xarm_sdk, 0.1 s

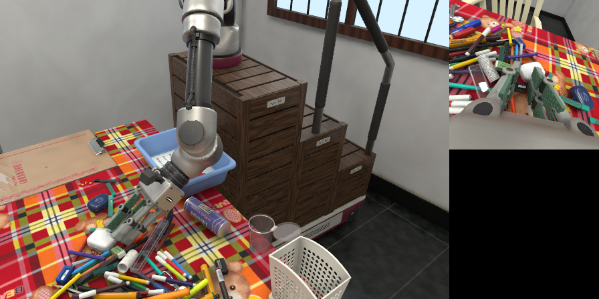R 838 456 38, 82 -1 -57, -1 -100 0, 24. Camera 974 1056 612, -46 -70 -54, -84 55 0
arm.set_servo_cartesian([838.5, 456.2, 38.2, 179.8, -55.2, -0.2])
arm.set_gripper_position(185)

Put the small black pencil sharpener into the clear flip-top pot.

arm.set_servo_cartesian([838.1, 455.4, 36.7, 179.5, -55.1, 0.2])
arm.set_gripper_position(159)
